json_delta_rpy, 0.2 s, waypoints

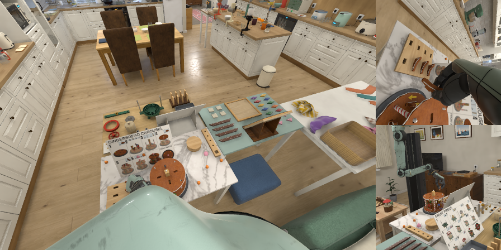R 33 421 200, 43 17 -88, -61 77 -15, 4, tips 19 45 148, 30 68 150, 8 68 149, -13 52 67. Base. Head 54 50. Camera 76 62 1038, 38 52 -77, 81 -59 0

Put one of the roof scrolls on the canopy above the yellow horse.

{"arm": {"position": {"x": 24.4, "y": 1.8, "z": 7.9}, "rotation": {"roll": -0.3, "pitch": -1.6, "yaw": -15.5}, "grip": 0.00, "thumb": {"thumb_x": 2.9, "thumb_y": 26.0, "thumb_z": -11.2}, "index": {"index_x": -2.1, "index_y": -14.2, "index_z": -5.8}, "middle": {"middle_x": -0.8, "middle_y": -12.9, "middle_z": -6.7}, "ring": {"ring_x": 0.0, "ring_y": 0.0, "ring_z": -0.1}}, "base": {"forward": -0.1, "left": 0.0, "turn_left": 0.0}}
